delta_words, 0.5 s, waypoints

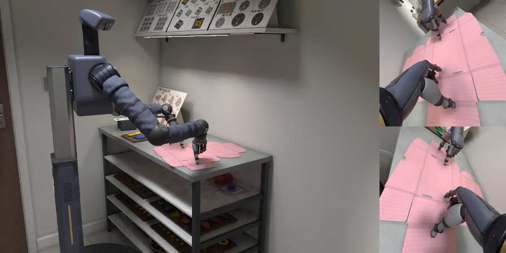R 34 587 1734, 0 100 0, -6 0 100, 68, tips 14 -10 123, 15 102 125, 6 44 74, -10 40 66, -21 39 60. L -79 587 1994, 0 100 0, -68 0 73, 65, tips 17 7 124, 16 -102 125, 6 -44 74, -10 -40 67, -21 -39 60. Base. Camera 1457, 0 23 97, 100 0 0

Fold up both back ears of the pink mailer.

R right 17 up 8 away 3 tipaway 1 ccw 3 tipleft 1 close 9t501505501i500496501m500500500r500499500l500500499 L right 14 up 7 away 12 tipnear 1 cw 3 tipright 1 close 9t499495500i500507500m500500500r500500499l501500500 B501500500
